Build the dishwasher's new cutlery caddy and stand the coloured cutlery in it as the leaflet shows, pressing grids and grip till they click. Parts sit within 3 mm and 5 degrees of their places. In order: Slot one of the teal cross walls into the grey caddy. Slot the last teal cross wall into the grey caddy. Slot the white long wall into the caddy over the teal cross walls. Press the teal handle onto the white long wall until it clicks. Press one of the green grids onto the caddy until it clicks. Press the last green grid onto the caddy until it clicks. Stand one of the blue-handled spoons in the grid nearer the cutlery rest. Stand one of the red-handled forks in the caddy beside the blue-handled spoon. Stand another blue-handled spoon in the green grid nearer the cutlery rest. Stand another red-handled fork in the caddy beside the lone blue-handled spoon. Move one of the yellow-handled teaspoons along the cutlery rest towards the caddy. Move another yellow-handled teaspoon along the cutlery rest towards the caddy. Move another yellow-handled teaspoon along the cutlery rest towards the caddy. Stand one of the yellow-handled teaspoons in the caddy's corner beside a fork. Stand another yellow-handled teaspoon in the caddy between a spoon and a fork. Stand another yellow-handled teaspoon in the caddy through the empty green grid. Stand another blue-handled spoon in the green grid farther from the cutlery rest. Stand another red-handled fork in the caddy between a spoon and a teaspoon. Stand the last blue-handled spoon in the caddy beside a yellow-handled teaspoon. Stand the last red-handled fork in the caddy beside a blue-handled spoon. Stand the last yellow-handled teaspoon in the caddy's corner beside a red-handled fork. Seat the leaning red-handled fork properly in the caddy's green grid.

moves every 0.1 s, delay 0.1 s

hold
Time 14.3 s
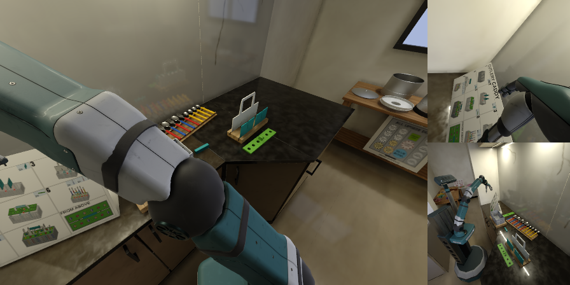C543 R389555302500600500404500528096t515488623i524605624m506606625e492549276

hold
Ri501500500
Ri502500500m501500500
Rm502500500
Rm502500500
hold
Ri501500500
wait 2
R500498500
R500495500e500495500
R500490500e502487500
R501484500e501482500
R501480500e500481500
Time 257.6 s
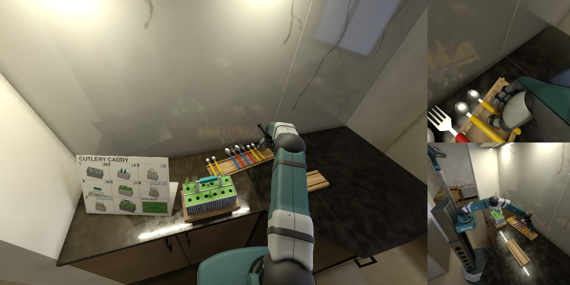C544 R576694435450587504579544543020t515529624i524564625m507564625e561596342

R500509500
hold
hold
Rt500505500i500495500m500495500
hold
Rt500505500i500495500m500495500
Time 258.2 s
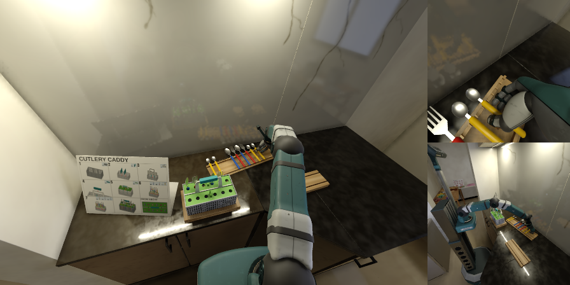C543 R576696436450586504579544543016t515531624i524562626m507562625e561597342

Rt500505500i500494500m500495500
Rt500505500i500494500m500495500
Rt501500500i499499500m500495500
Rt501504499i499498499m500499499
Rt501509497i498496498m499498498
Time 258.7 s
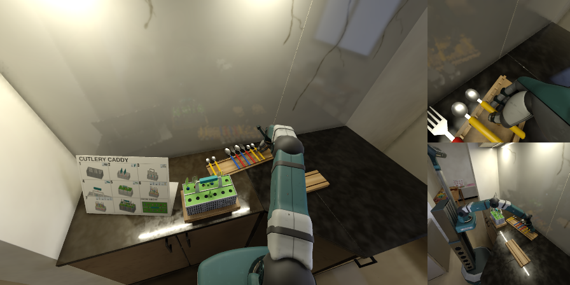C543 R576696436450586504579544543009t515533625i524558626m507556626e561597342

R499499500t500511497i499496498
R500492500i499495498m499496498
R500485500
R500480499m500495498
R500480500
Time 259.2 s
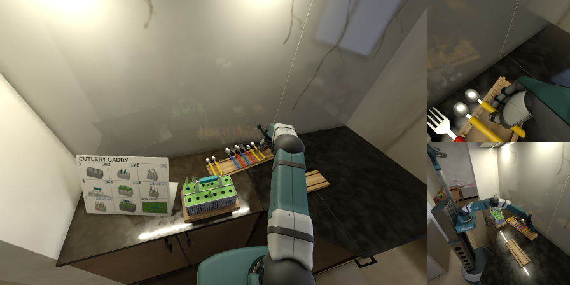C543 R576692436450586504579544543007t514535625i524557625m506557625e561593341

R500488500
hold
hold
hold
hold
R493492497
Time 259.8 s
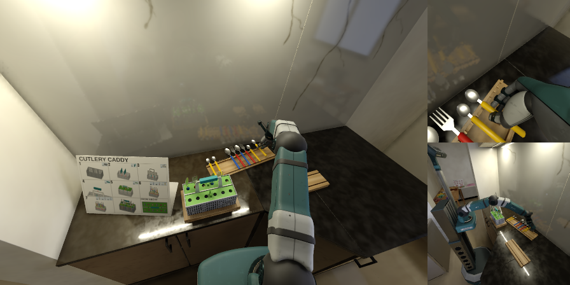C543 R576688436450586504579544543007t514535625i524557625m506557625e561592341

R484487493499500501500
R472493488499501502500
R463502484499501502500
R458505482498501502500
R456503481498501503500
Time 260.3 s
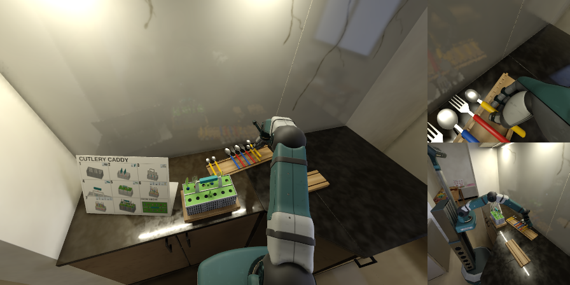C544 R562685430448585504578546542007t514535625i524557625m506557625e553581338

R455501481498501503500
R456500481498501503500
R456502481497501502500
R455503481497501502500
R455501482498500502500
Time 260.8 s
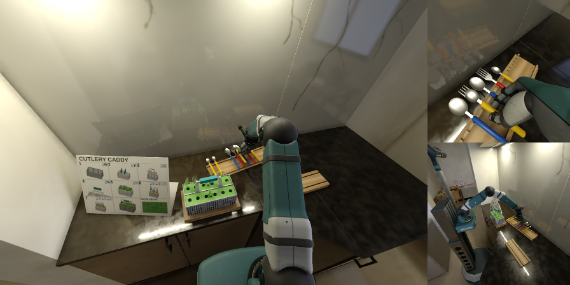C543 R535687418443582502577552538007t514535625i524557625m506557625e542573335

R457498482498499502500
R464499484
R471503488498499501500
R482508493
R491511497
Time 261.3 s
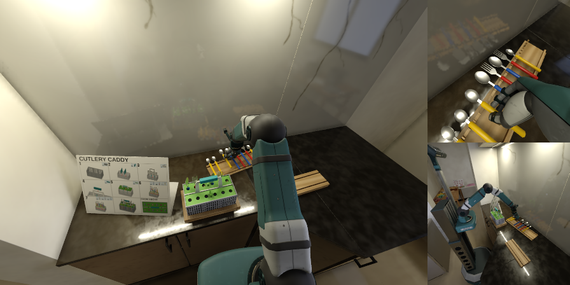C543 R518687411441581499575555537007t514535625i524557625m506557625e534570333

R496507499
R499502500
hold
hold
hold
R501508498
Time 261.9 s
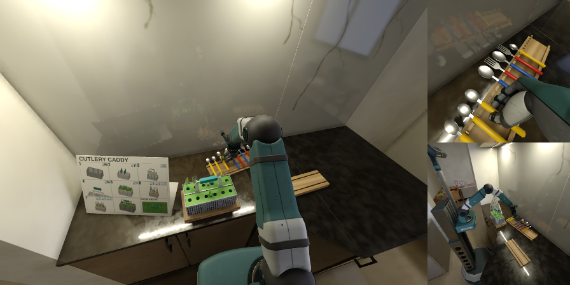C543 R517690411441581498575555537007t514535625i524557625m506557625e533572334

R501515497501500500500
R501515499
R500510500
R500506500
Rt501507498i500497499m500496498
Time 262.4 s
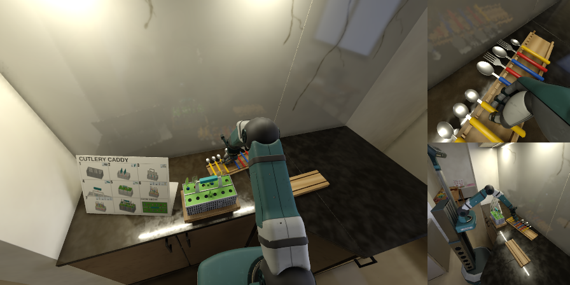C543 R517696410441581499575555537007t514535625i524557625m506557625e533575336

Rt500502500i500499500m500499500
Rt500499500i500501500m500501500
Rt500497500i500503500m500503500
Rt500496500i500505500m500505500
hold
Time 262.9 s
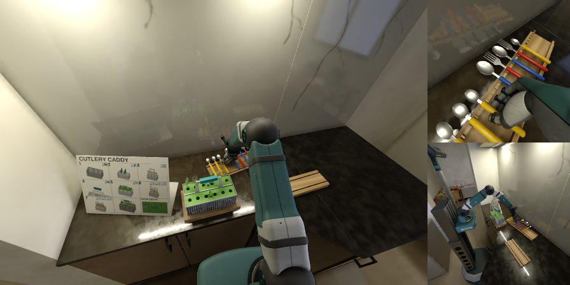C543 R517696410441581499575555537013t514532625i524560625m506560625e533575336

Rm500503500
Rt501500500
Rt501499500i500502500m500502500
R500498500
R500495500
R500489499
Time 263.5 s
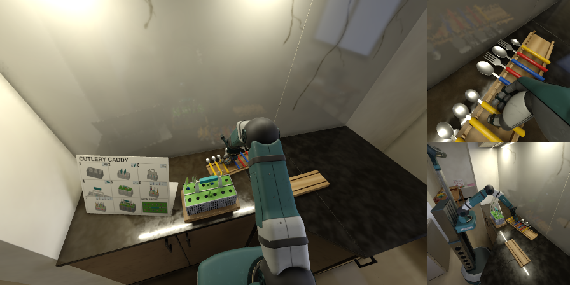C544 R517695410441581499575555537020t515529625i524564626m507564626e533574335

R500486499
R500490500
hold
hold
R500500500
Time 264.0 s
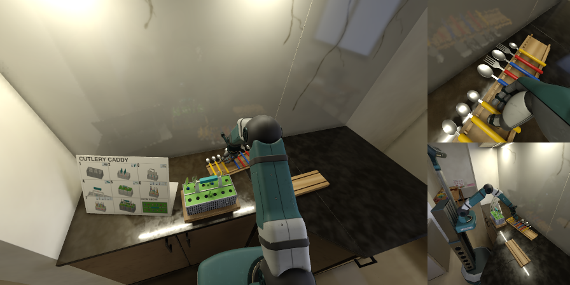C544 R517691410441581499575555537020t515529625i524564626m507564626e533572334

R500498500t500496500i500504500m500504500
R499490501500497499500
R498483501500492498500
R496484502500488497500
R494490503499484497500
